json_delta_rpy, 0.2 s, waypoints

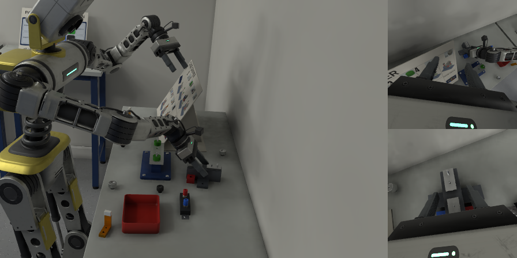R 557 111 41, 68 6 -73, 9 -100 0, 67. L 393 354 329, 66 -34 -67, -46 -89 0, 62. Base. Camera 681 -1250 821, -12 90 -42, 98 17 8

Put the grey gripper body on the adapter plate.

{"right": {"position": {"x": 0.0, "y": 0.0, "z": -10.0}}}
